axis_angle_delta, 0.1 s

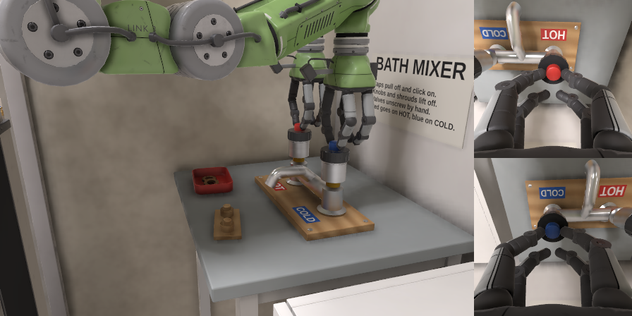R 539 -41 161, 0 0 -100, 0 100 0, 22, tips 18 -19 147, 18 19 147, -18 10 145, -18 -11 145. L 538 119 161, 0 0 -100, 0 100 0, 22, tips 19 19 147, 18 -18 147, -18 -12 145, -18 13 145. Base. Camera 178 -641 341, 24 92 -30, 97 -25 -2

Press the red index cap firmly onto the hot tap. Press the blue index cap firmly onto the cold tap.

right position: 0.0 0.0 0.0; rotation: 0.10 0.92 -0.39 0.1; gripper: 2.5; thumb: 0.0 -0.1 0.0; index: 0.0 0.2 0.0; middle: 0.0 0.4 0.0; ring: 0.0 -0.3 0.0
left position: 0.0 0.0 0.0; rotation: 0.28 0.93 0.25 0.1; gripper: 2.5; thumb: 0.0 0.2 -0.1; index: 0.0 -0.2 -0.1; middle: 0.0 -0.3 0.0; ring: 0.0 0.3 0.0
base: 0.0 0.0 0.0
